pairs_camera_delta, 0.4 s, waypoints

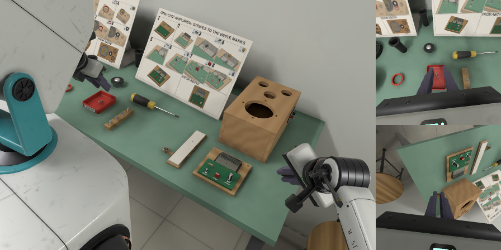R 251 128 751, -7 16 99, -51 -85 10, 11. L -302 -140 1024, 16 30 94, 91 33 -25, 30. Base. Camera 1469, 9 -76 -65

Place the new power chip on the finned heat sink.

R: position x=+0 y=+0 z=+0 grip=-11 | L: position x=+118 y=+51 z=-96 rotation rx=+3.8 ry=+4.3 rz=+1.2 | base forward=+0 left=+0 turn_left=+0.0
